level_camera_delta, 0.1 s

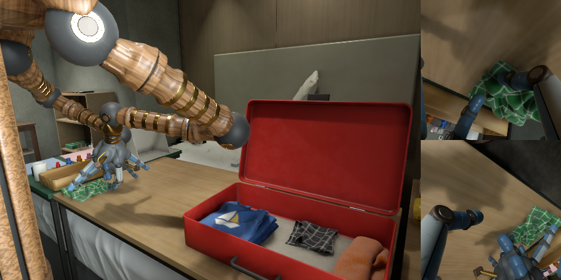R -396 375 975, -22 94 26, -61 -34 72, 40, tips 0 -30 179, 146 0 157, 0 30 179, -146 0 158. L -510 471 1209, -42 86 29, 53 49 -69, 38, tips 0 28 178, 140 0 163, 0 -30 178, -146 0 157. Base. Camera 502, -1 23 97, 100 4 0

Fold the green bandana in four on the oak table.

R500500500500500500499t500501500i500500500m500500500r500500500 L509502505500500500504t500503501i506500494m500500500r500500501 B500500500
